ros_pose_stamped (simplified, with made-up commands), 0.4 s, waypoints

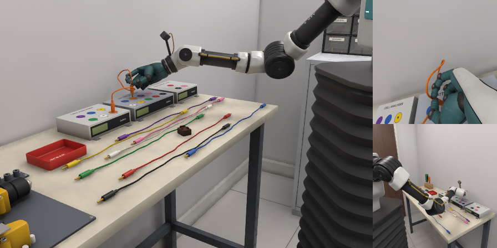R 650 -454 94, 68 57 -46, 58 -80 -13, 0, tips 17 37 106, 23 52 108, 7 45 63, -10 43 56, -22 42 51. Base. Camera 599 807 390, -11 -94 -33, -99 12 -1
pose: {position: {x: 0.6496, y: -0.4535, z: 0.0937}, orientation: {x: -0.824, y: -0.230, z: -0.473, w: 0.212}}
gripper: {position: 0.0000}
thumb: {thumb_x: 0.0167, thumb_y: 0.0372, thumb_z: 0.1057}
index: {index_x: 0.0226, index_y: 0.0522, index_z: 0.1083}
middle: {middle_x: 0.0066, middle_y: 0.0446, middle_z: 0.0634}
ring: {ring_x: -0.0102, ring_y: 0.0427, ring_z: 0.0564}
little: {little_x: -0.0220, little_y: 0.0418, little_z: 0.0511}
base: {forward: 0.0000, left: 0.0000, turn_left: 0.000}

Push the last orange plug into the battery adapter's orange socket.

pose: {position: {x: 0.6528, y: -0.4467, z: 0.0893}, orientation: {x: -0.824, y: -0.230, z: -0.473, w: 0.212}}
gripper: {position: 0.0003}
thumb: {thumb_x: 0.0185, thumb_y: 0.0448, thumb_z: 0.1018}
index: {index_x: 0.0209, index_y: 0.0448, index_z: 0.1033}
middle: {middle_x: 0.0065, middle_y: 0.0444, middle_z: 0.0636}
ring: {ring_x: -0.0104, ring_y: 0.0429, ring_z: 0.0562}
little: {little_x: -0.0216, little_y: 0.0418, little_z: 0.0510}
base: {forward: 0.0000, left: 0.0001, turn_left: 0.000}
